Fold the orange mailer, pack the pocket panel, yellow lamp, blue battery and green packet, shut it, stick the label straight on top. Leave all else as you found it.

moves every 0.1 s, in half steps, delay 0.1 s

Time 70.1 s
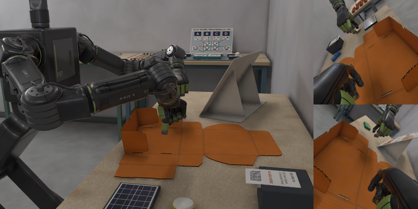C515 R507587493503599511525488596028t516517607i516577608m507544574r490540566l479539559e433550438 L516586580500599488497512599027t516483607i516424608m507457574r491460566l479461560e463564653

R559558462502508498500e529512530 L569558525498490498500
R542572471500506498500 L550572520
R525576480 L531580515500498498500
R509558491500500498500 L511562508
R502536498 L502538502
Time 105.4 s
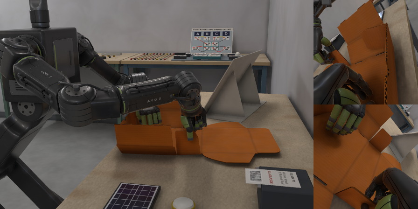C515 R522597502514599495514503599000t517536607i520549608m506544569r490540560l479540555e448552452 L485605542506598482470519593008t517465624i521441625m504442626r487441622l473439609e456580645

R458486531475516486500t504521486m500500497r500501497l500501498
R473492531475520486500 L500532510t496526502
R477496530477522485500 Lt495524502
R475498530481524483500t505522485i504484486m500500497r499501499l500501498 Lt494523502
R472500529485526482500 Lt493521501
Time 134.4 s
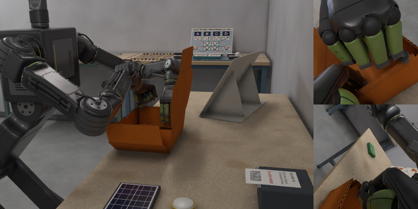C515 R487590572532594510518483597000t534569598i521543564m505540564r490538559l478538554e453566471 L505600569500600500523500597022t516468622i521431625m504430625r488431621l473434609e467564648

R497530494t501481516 L499510506
Rt502480517 L501512506i499521493
Rt502479517
Lt502474489m501513495r500504499
Rt502479517
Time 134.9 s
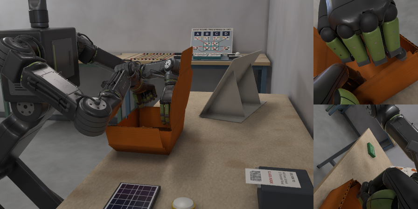C515 R487590571533594511518483597000t534568599i521543564m505540564r490538559l478538554e453566471 L505601569500600500523500597019t515465621i520431625m503431625r488431621l473435609e466564648

Rt502478517
hold
Rt502478518
Rt502477518
L500512502t501487496i500511497m500507498r500502500
R497530496 L500512500t500501500i500501500m500501500r500501500
Rt503476518 L500514498t500501500i500499500m500499500r500499500l500498500
R499530496 L500518502i500499500
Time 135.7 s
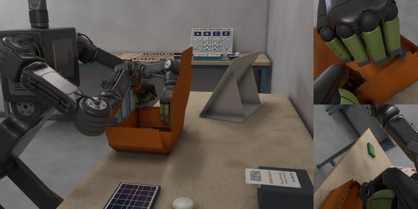C515 R487590572532594510518483597000t533567599i521542564m505540564r490538559l478538554e453565471 L505601569500600500523500597021t515467622i520431625m503431625r487431621l473435609e466564648

L501516504r500499500l500499500
hold
Rt503476517 Lt500503502i501504500
Lt501498501i501506499m501503500
Lt501493499i501508498m501504499
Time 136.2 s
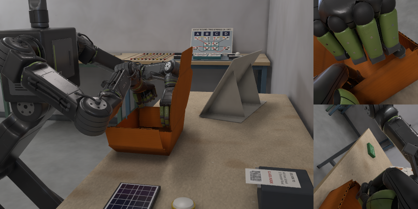C515 R487590572532594511518483597000t534566600i521542564m505540564r490538559l478538554e453565471 L505603569500600500523500597027t515471623i520429626m503428625r487429621l473433609e466565648

Lt502482494i500513496m500506498r500502500
R497528494 Lt503472488i500518494m500509497r500504499
L499502504500502500500t503470487i499519494m500509497
Li499519494m500509497r501504499l500501500
Rt503478516 Li499519494m500509497l500502500
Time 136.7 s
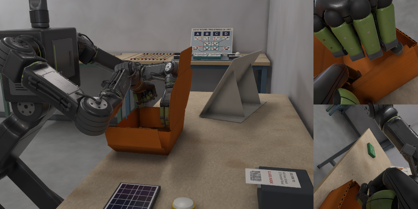C515 R487590572532594510518483597000t534565601i521542564m505540564r490538559l478538554e454565471 L505604570500600500523500597014t515462621i521434624m504433624r487432621l473433609e466565648

Lt504475489i500520494m501510497r500504500l500503500
Lm501510497
Rt503479515 Lt504474488
Lr500504499
hold
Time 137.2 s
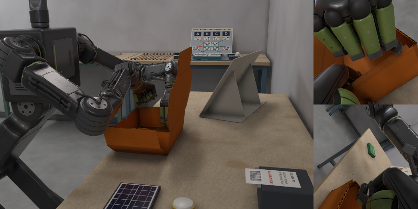C515 R487590572532594510518483597000t534565601i521542564m505540564r490538559l478538554e454565471 L505604570500600500523500597011t515462622i522436625m504435624r487434621l473436609e466565648

Rt503480515
L498500498t502487495i499509497m500504499r500502499
R497528492 L498502498t500500499i500499500m500499500r500499500l500499500
R496528490t503481515 L498506498t500501500i500498500m500498500r500498500l500498500
L498508498m500499500
R496528490 L500508500
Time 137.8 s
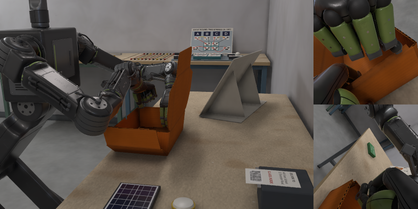C515 R487590572532594510518484597000t534565600i521542564m505540564r490538559l478538554e453565471 L505604570500600500523500597016t515465622i521434625m504433625r487433621l473434609e466565648

Li500501500
L500502500
Rt503481515 Li500502500
hold
Lt501494499i499506498m500503499r500505501l500502500
R497528492 L500500502t503481493i499513496m500506498
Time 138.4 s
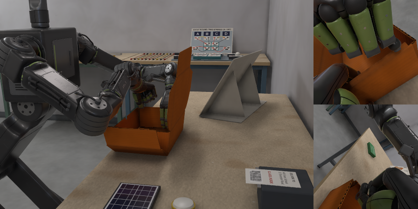C515 R487590571532594510518484597000t534565600i521542564m505540564r490538559l478538554e453565471 L505605570500600500523500597016t515465622i522434625m504433625r487433621l473434609e466566648

Lt504471486i499518493m500509497
R497528492 L498498500i499515495r501506498
Lt503477489i499515495m500507498r501508497l500502500
Ll500503500
L500496500t504476488i500516494m500508498r501507498l500503500
Lt504475487i500517494m501508497l500501500
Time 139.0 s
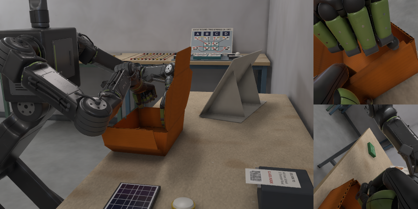C515 R487590571532594510518483597000t534565599i521542564m505540564r490538559l478538554e453565470 L505605570500600500524500597004t515458621i520440624m504438624r488438622l473437609e465566648

Ll500501500
Lt504474487l500502500
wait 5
R497528492t502481516 Lt502486494i499508497m500504498r500503499l500501500
R497530492 Lt499500500i500501500m500501500r500500501l500499500
Lt500502500i500498500m500498500r500498500l500498500
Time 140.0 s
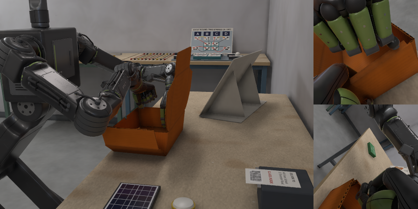C515 R487590571532594510518483597000t534566599i521542564m505540564r490538559l478538554e453565470 L505605570500600500524500597004t515459622i521440625m505438624r488438622l473437609e466566648

hold
Rt503481516
hold
hold
R499530492 Lt500508502i500499500m499503501r500506500l500506500
Rt503480517 L500500502
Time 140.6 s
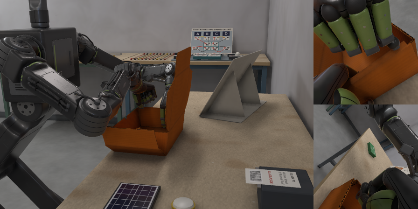C515 R487591571532594510518483597000t534566599i521542564m505540564r490538559l478538554e453566470 L505605570500600500523500597009t515461622i521437625m505436624r488436622l473436609e465566648

Lt500507502m500504500r500501499l500501500
R497530494 Lm500505500
Rt503479517 Lt500502501m500505500
Lt500494498i499503499m500501499r500501500l500501500
Lt502479493i499510497m500505497r500502500l500502499
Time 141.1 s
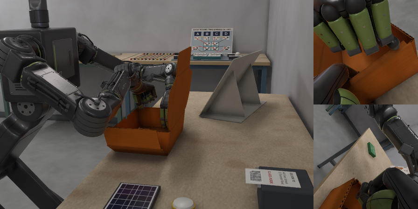C515 R487591571532594510518483597000t534566599i521542564m505540564r490538559l478538554e453566470 L505605570500600500524500597016t515470624i521436625m504440626r488438621l473438610e465566648

Rt503478517 Lt504468485i499516494m501508495r500504499l500503499
Lt504472486i499515494m501509495r500504499
Li499515494m501511495r500505498
Lt502480491i500511496m500508497r500503499
L498492500t501493497i501504499m500503499r500501500l500501500
L498488498t500501500i500499500m500499500r500498500l500499500
Rt502477518 L498484498t500501500i500498500m500498500l500498500
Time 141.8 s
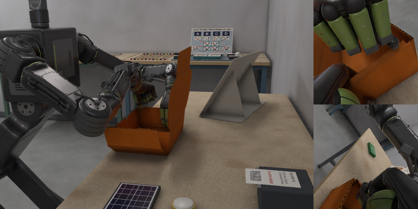C515 R487591571532594510518483597000t534566599i521542564m505540564r490538559l478538554e453566470 L505605571500600500524500597004t516460622i521441624m504440625r487440621l473440609e465566648

L500484498
L500490500
hold
R499530494
Lt501498499
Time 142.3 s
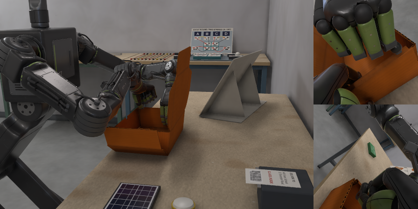C515 R486591571532594510518483597000t534566600i521542564m505540564r490538559l478538554e453566470 L505603570500600500523500597009t515463622i521439624m504438625r487438621l473438609e466565648

hold
hold
Lt500498499
hold
hold
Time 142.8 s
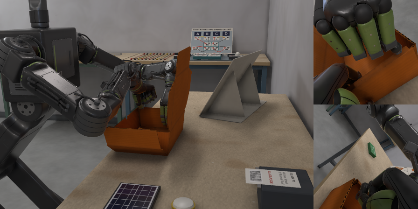C515 R486591571532594510518483597000t534566600i521542564m505540564r490538559l478538554e453566470 L505603570500600500523500597009t516462622i521439624m504438625r487438621l473438609e466565648

Rt503477517 Lt499508502i500500501m500505500r500504500l500504500
hold
Lt500507502i500501501m500499500r500504500l500505500
L500500500i500503500m500498499r500499500l500499500
Lt500501501i500504500m500498500
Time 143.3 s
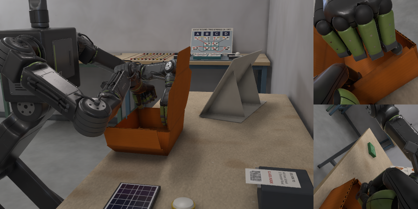C515 R486591571532594510518483597000t534566600i521542564m505540564r490538559l478538554e453566470 L505603570500600500524500597015t515469624i521439625m504441626r487441621l472441609e466565648

Li500504500
Li500499500
Lt501486496i500506498m500503499r500501500l500501500
Lt503472490i499513495m500507497r500503499
Rt502477516 Lt504466484i499518492m500509496r501504499l500502500
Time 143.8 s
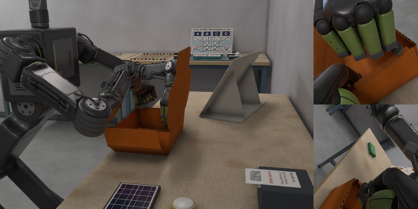C515 R486591571532594510518483597000t534566600i521542564m505540564r490538559l478538554e453566470 L505603570500600500523500597012t515468624i521441625m504439625r487439621l473440609e466565648

Lt504472486i499517492r501504499
Lt504472485i499520491m501509496l500502500
Lm501510496
Rt502478517 L500500500r500504498l501503499
R498530490 L498504500m500509496
L498508500
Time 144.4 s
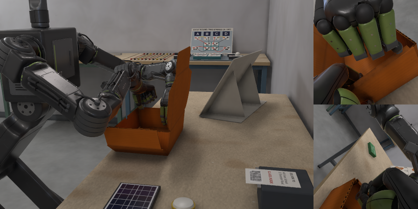C515 R486591571532594510518483597000t534565599i521542564m505540564r490538559l478538554e453566470 L505603570500600500524500597003t516461622i524443625m505442624r488441621l473441609e466565648

Rt502478517 L498512500
L498514502
Rt503479517 L498516502
L498518502
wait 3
R499486494492502499500 L498514502t503471486m500508497r500502500l500501500
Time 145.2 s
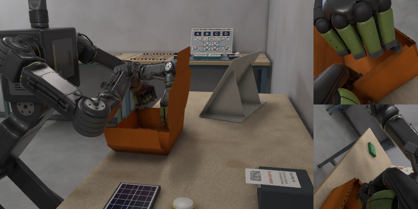C515 R486591571532594510518483597000t534565599i521542564m505540564r490538559l478538554e453566470 L505603570501600499524501597003t516462622i524444625m504443624r488442620l473442609e466565648

R498446490492504499500 L498512502
R495430466t501497503
R483436432t499513491 Li496519491r500503499
R479450408500502502500t498515489
R482462402504504510500t498512491
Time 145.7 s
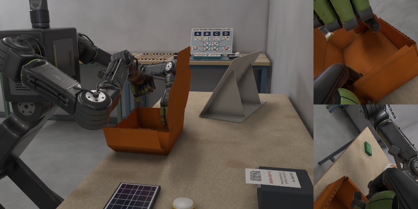C515 R485579563533594507520486597000t536553611i521542564m505540564r490538559l478538554e453559464 L506603570500600499524501597003t516462622i524444625m504443624r488442621l473442609e466565648

R488472399507504515500t499507495
R492478398507504521500
R494480398508504523500e431468422
R494480398510506523500t500501499
R494480398510506523500 Li495520491r501504499
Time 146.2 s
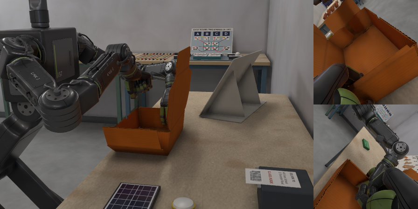C515 R482572535519598511526484595000t535564603i521542564m505540564r490538559l478538554e438552442 L506603570501600499523501597003t517462622i525444625m504443624r487442621l473442609e466565648

R495484406509506521500
R497490442506504513500
R499496480 Li502518492l501502499
hold
hold
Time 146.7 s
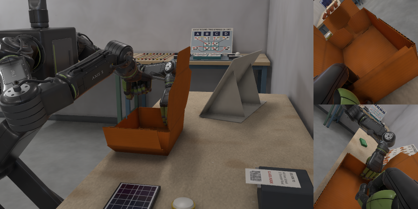C515 R480569516506598518533481593000t535565602i521542564m505540564r490538559l478538554e424548432 L505603570500600499524501597003t515462622i517444625m503443624r488442621l473442609e466565648

Li500519491l500501500
hold
R500500502
R503500504
hold
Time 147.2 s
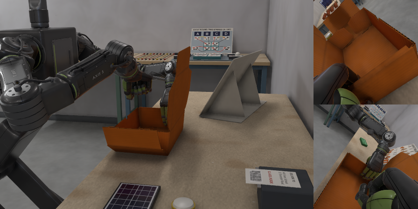C515 R480569517506598517533482593000t535565602i521542564m505540564r490538559l478538554e424548432 L505603570500600499524501597003t515462622i518444625m504443624r488442621l473442609e466565648

hold
R500500500
Li502518492l499501500
Rt500499501i500498503
Rt499487511i499494524m500498511r500498504l500499501
Rt494461523i500512552m500511541r500496524l502495514
Rt485442521i502551557m499542557r497525557l500506541
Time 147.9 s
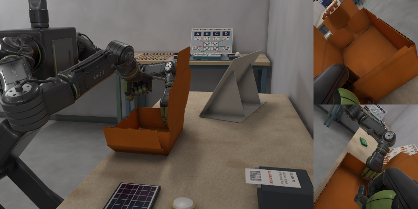C515 R480569517506598517533482593000t535556610i520536578m505538571r490536562l478537555e424548432 L505603570500600499524501597003t515462622i517444624m504443624r488442621l472442609e466565648

Rt484443509i503564536m499565545r497563557l495541552
Rt486460498i500551506m499554519r498565534l493570531
Rt493479496m499527503l495555507
Ri499509498m500510500r500518498
Rm500504500r500510498l499509495
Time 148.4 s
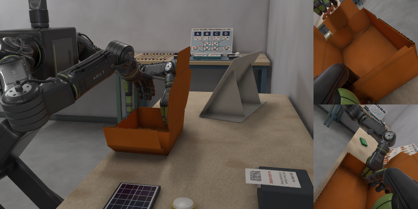C515 R480569517506598517533482593096t516490624i521604624m504603626r488599623l472598606e424548432 L505603570500600499524501597003t515462622i517444624m504443624r488442621l472442609e466565648

Rl499506497 Lt503471486i503519492m501507497l499502500
hold
hold
hold
Li503519491r500504499l500503499
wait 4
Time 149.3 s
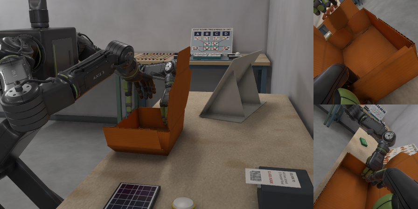C515 R480569517506598517533482593096t515488623i521606624m504606626r488607621l472605602e424548432 L505603570500600499524500597003t515462622i517444624m504443624r488443621l471443609e466565648

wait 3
R493492459506498497500t500506501i500495501m500497499r500496500l501498501
R487486417512498496500t500517501i500484501m500488499r500488500l501491505
R482484400515500495500i500485501m500488500r500488500 Lt503471486i503520491
R484484399517498495500t499513500i500488500m500487500r500488500l500493503
R486492401517498495500t499513500i500488500m500487500r500488500l500492503
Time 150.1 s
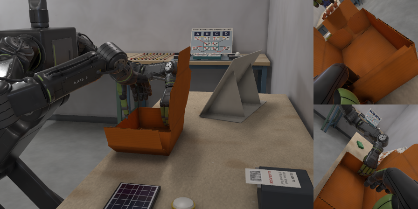C515 R478567500509596526531473591074t516504624i521590625m504595625r488595621l472596606e410545426 L505603570501600499524500597003t515462622i519444625m504443624r488443621l471443609e466565648

R487502405515500495500t500508500i500488500m500488500r500488500l500492502 Lt502471486i501518492
R487520407515500495500t500507500i500495500m500488500r500488500l500490502
R490538411515500495500t500504500i500495500m500495500r500495500 Li498516493
R493552420517502493500i500497500m500495500r500495500l500494500 Lt501471486i493511495
R496564436521502493500t500499500i500499500m499500500l500495500
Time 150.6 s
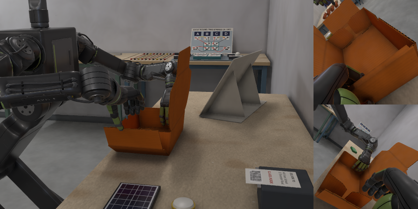C515 R475572474514590541530457585048t515515624i521578626m504578625r488579622l472584609e391538422 L505603570501600499523500597003t516462622i526444625m504443624r488443621l472443609e466565648

R499580466525500490500t501506500i500497500m500497500e501526504 Lt502471486i496515493m500506497r500504498l501503500
R504586501527498490500t500502500i500499500m500499500e513546508 Li497517492l502503499
R513552544519498493500t500506500i500496500m500498500
R523506579510498496500t500499500i500501500m500501500
R529472591506496497500m500501500
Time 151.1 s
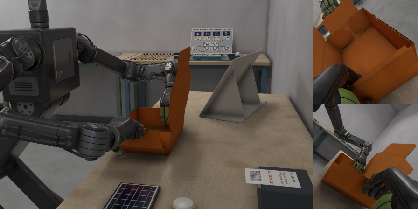C515 R476589474520578559526438574040t515520624i521574626m504576625r488577622l472579609e391546423 L505603570500600500524500597003t514462622i521444625m504443624r487443621l472443609e466565648

R531460588506494497500m500501500 Li499518492r500503499
R532460584506492499500t500499500
R532468584504490499500e553528516
R532486584494492501500e559520517 Lt504472486i502520491m501506498l502502499e500496502
R529506578485494505500e560512519
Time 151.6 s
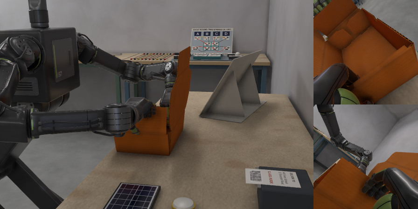C515 R484580498517576563520435573043t515518624i521575625m504576625r488577622l472579609e402554427 L505603570500600500524500597003t514462622i517444624m504443624r487443621l471443609e466565648

R519518556475496506500
R511524533467500507500 Li498516493l501501500
R512532524463502508500
R516536524461502508500
R513530520461500508500
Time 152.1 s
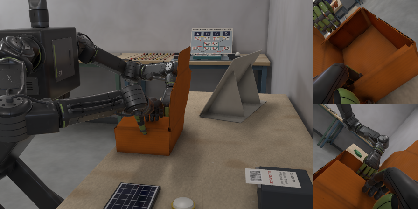C515 R489587509509591540522459589044t515518624i521577626m504576625r488577622l472579609e416554430 L506603570501600499524500597003t516462622i524444625m505443625r487443621l473443609e466564649

R507518515465500508500m500500501
R501508508479502505500
hold
R498500500498500500500
Lt501472487r501504498l500502499
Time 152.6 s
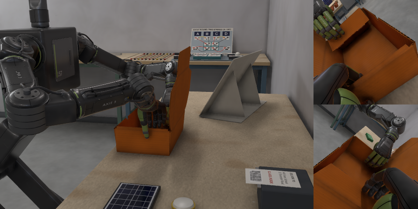C515 R490591511505598520524479595045t515516624i521576626m504576625r488577622l472579609e425551433 L506603570501600499524501597003t516462622i524444625m505443625r487443621l473443609e466564649

Rt500502500
hold
R503504504490498502500
R505508507477498506500
R506512509467498509500
R503514508463500510500t499502500
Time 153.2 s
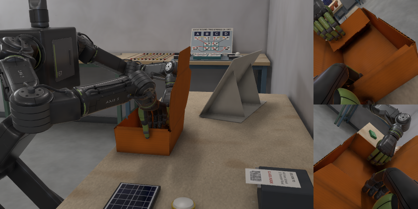C515 R491592511503599512523487597045t515517624i521576626m504577625r488577622l472579609e428550435 L506603570501600499524500597003t516462622i524444625m505443625r487443621l473443609e466564649

R503512508465500508500
R501510506470500505500e540480524 Li496517492l501501500
R499510506474500504500
R499510506479500505500
R501508504487500504500
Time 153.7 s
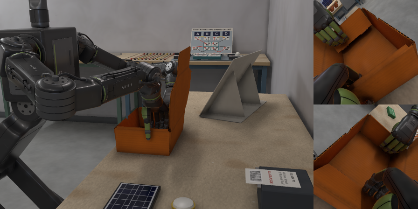C515 R491595511496598482522518596045t515516625i521576626m504577625r488577622l472579609e440545441 L505603570500600499524501597003t516462622i521444625m505443625r487443621l473442609e466564649

Rt500504500 Li499519491
Rt500504499
Rt500505499
Li497518492l500501499
R498502500502500500500t500502500i500495500r500495500l500496500
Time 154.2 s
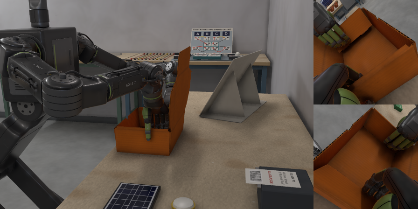C515 R491596511494597477522524595045t515516624i521576626m504577625r488577622l472579609e442544443 L506603570500600499524501597003t516462622i524444625m505443625r487443621l474442609e466564649

R497506496508500497500t500501500
R497512492513500496500i500498500r500495500l500496500
R496514488520500497500t501508499i500498499m500498499l500496500
R496514490525500494500t501508499i500498499
R496512490525500494500t501507499i500497499m500497499r500498500l500497500
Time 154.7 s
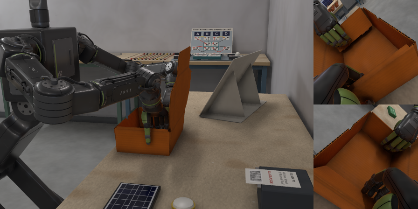C515 R491599510497599489522512597039t515520624i521573625m504575625r488571622l472573609e437547440 L506603570500600499523501597003t516462622i527444625m505443625r487443621l473442608e466564649

R496510490519500495500t500506500i500497500m500498500
R497508494510500498500t500505500i500496500m500498500l500498500
R498506498t500505499i500494499m500498500r500498500l500498500 Lt502472486i493518491
Rt500506499i500493499m500497500l500497500
Rt500508499m500497500r500498500
